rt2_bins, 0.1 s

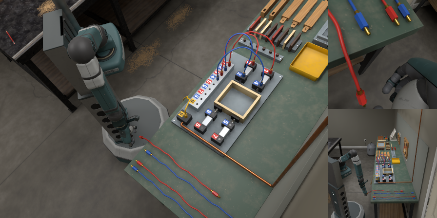R 93 -381 803, 32 36 -88, -42 -78 -47, 14, tips 17 27 106, 17 68 107, 6 44 74. Base. Camera 326 -1014 2100, -3 50 -87, 96 -22 -16

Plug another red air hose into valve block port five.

0 127 129 128 128 128 128 217 128 128 128 128 128 128 128 128 128 128 128 128
